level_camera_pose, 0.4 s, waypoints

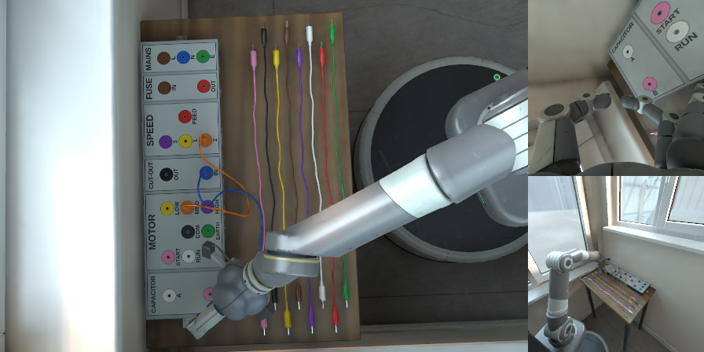R -127 1273 -112, -57 72 -41, 49 69 53, 14, tips 0 -20 158, 30 125 157, 0 17 160, -30 125 157. Base. Camera 1373, -1 99 12, 100 1 0
R468818222443572459549569553014t500500500i500500500m500500500r500500500 B500500500

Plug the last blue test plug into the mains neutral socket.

R469818214443571459549569553013r500501499
